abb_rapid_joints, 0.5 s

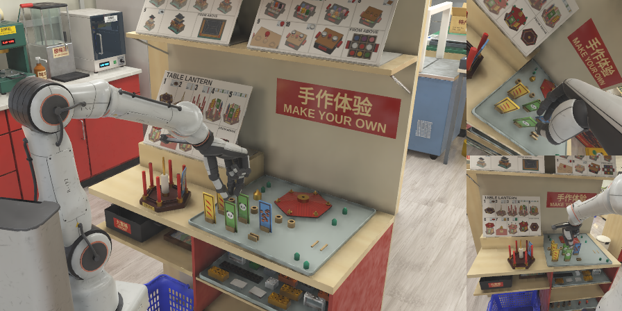R joints 27 -12 127 -31 33 1, 477 -261 144, -10 -23 -97, 90 -43 1, 15, tips 21 48 176, 34 84 178, 9 85 178, -14 57 94, -31 56 85. Torso joints 453. Base. Camera -814 -572 831, 90 21 -39, 22 -97 0
MoveAbsJ [27.5,-12.1,126.9,-30.6,32.9,0.6], vmax, fine, tool0;
g_MoveTo 14.9;
Set_thumb [21.0,48.2,176.4];
Set_index [33.7,84.3,178.0];
Set_middle [8.7,84.6,178.0];
Set_ring [-13.9,57.0,93.7];
Set_little [-30.6,55.6,84.5];
Set_torso [453.1];
Set_base [0.0,0.0,0.0];

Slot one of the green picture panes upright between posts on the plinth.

MoveAbsJ [27.2,-9.8,129.9,-34.1,27.4,7.7], vmax, fine, tool0;
Set_thumb [21.1,48.2,176.4];
Set_index [33.7,84.2,178.0];
Set_ring [-13.9,56.9,93.7];
Set_little [-30.4,55.7,84.5];
Set_base [-0.1,-0.1,0.0];
